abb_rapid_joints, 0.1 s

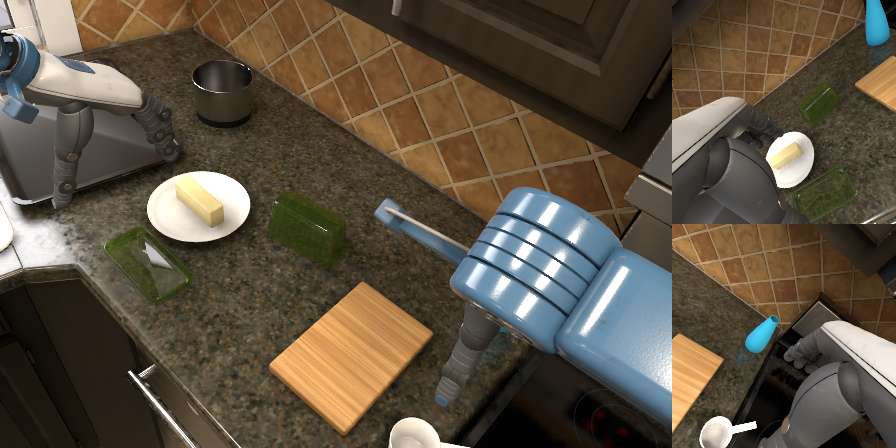R joints 100 30 -85 125 66 -96 93, 603 2 1216, 0 0 -100, 100 0 0, 136, tips 21 -15 175, 30 148 177, 6 149 178, -18 150 173, -40 147 146. L joints -12 57 47 135 71 -100 19, 467 536 1178, 0 0 -100, -100 0 0, 136, tips 21 15 175, 30 -148 177, 6 -149 178, -18 -150 173, -40 -147 146. Torso joints 457. Camera 210 -64 1719, 55 43 -71, 69 -72 10
T_ROB_R: MoveAbsJ [100.0,29.6,-84.7,125.3,65.8,-96.4,93.3], vmax, fine, tool0;
T_ROB_R: g_MoveTo 136.3;
T_ROB_R: Set_thumb [21.2,-15.5,175.3];
T_ROB_R: Set_index [30.0,148.4,177.0];
T_ROB_R: Set_middle [5.6,149.1,178.0];
T_ROB_R: Set_ring [-17.8,149.7,172.7];
T_ROB_R: Set_little [-39.9,147.0,145.9];
T_ROB_L: MoveAbsJ [-11.9,57.3,47.3,135.3,70.7,-100.2,18.9], vmax, fine, tool0;
T_ROB_L: g_MoveTo 136.3;
T_ROB_L: Set_thumb [21.3,15.4,175.3];
T_ROB_L: Set_index [29.9,-148.5,177.0];
T_ROB_L: Set_middle [5.6,-149.0,177.9];
T_ROB_L: Set_ring [-17.8,-150.0,172.6];
T_ROB_L: Set_little [-39.9,-147.0,145.9];
Set_torso [456.7];

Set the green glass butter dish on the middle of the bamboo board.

T_ROB_R: MoveAbsJ [100.0,29.6,-84.7,125.3,65.9,-96.5,93.2], vmax, fine, tool0;
T_ROB_L: MoveAbsJ [-11.9,57.3,47.3,135.3,70.7,-100.2,19.0], vmax, fine, tool0;
